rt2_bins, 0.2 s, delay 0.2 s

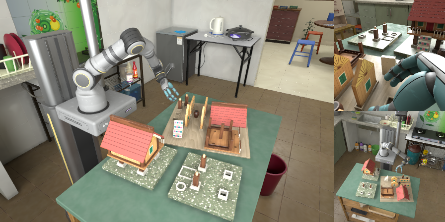R 345 306 125, 70 19 -69, 27 -96 1, 45, tips 13 10 105, 18 68 105, 3 68 106. Base. Camera 839 -556 641, -46 72 -52, 84 54 -1

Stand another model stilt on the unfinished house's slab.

0 121 137 123 128 128 128 113 128 128 128 128 128 128 128 128 128 128 128 128
